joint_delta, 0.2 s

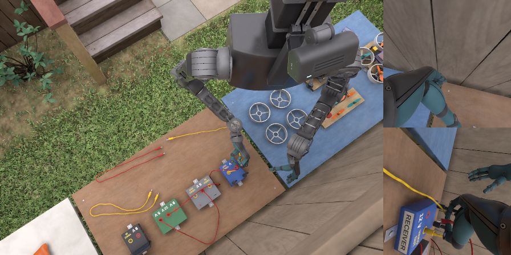R joints -26 20 -42 106 -79 -34 14, 340 -90 95, 78 -44 -45, 48 88 -2, 0, tips 15 37 106, 23 57 107, 7 46 62, -11 43 55. L joints -9 23 -33 124 -4 -82 116, 396 106 174, 25 -58 -78, -44 -78 44, 96, tips 15 12 123, 21 -106 124, 4 -106 125, -13 -107 122. Torso joints 546. Base. Camera 545 -295 1530, -28 -1 -96, 2 100 -2

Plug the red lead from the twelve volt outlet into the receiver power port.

R501499500498500501501500t504514493i498488493m500500500r500500500
